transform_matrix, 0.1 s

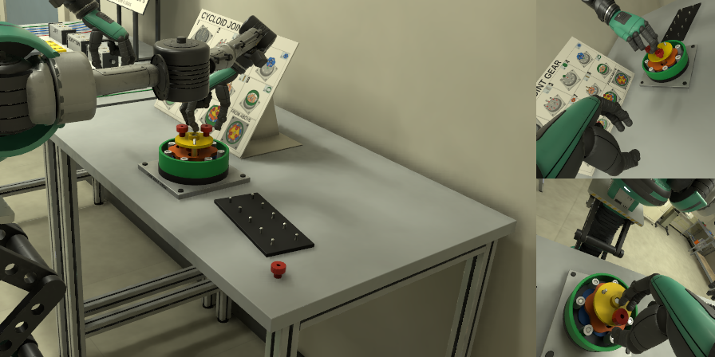R 522 -18 965, 0 1 -100, -92 38 0, 33, tips 16 23 124, 24 71 125, 6 71 125, -10 40 66, -21 39 60. L 431 264 1022, 0 0 -100, -74 67 0, 36, tips 15 -21 125, 24 -72 126, 6 -72 125, -10 -40 66, -21 -39 59. Base. Camera -217 -1182 1469, 56 71 -41, 80 -59 7
right matrix: -0.382 -0.924 0.000 0.522 -0.924 0.382 0.009 -0.018 -0.008 0.003 -1.000 0.965; gripper: 0.033; thumb: 0.016 0.023 0.124; index: 0.024 0.071 0.125; middle: 0.006 0.071 0.125; ring: -0.010 0.040 0.066; little: -0.021 0.039 0.060
left matrix: -0.672 -0.741 0.002 0.431 -0.741 0.672 -0.004 0.264 0.002 -0.004 -1.000 1.022; gripper: 0.036; thumb: 0.015 -0.021 0.125; index: 0.024 -0.072 0.126; middle: 0.006 -0.072 0.125; ring: -0.010 -0.040 0.066; little: -0.021 -0.039 0.059
base: 0.000 0.000 0.000

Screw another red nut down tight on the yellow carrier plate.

right matrix: -0.380 -0.925 -0.002 0.521 -0.925 0.380 -0.001 -0.020 0.001 0.002 -1.000 0.964; thumb: 0.016 0.022 0.124; ring: -0.010 0.040 0.065
left matrix: -0.672 -0.741 0.002 0.431 -0.741 0.672 -0.003 0.263 0.001 -0.004 -1.000 1.023; thumb: 0.015 -0.022 0.124
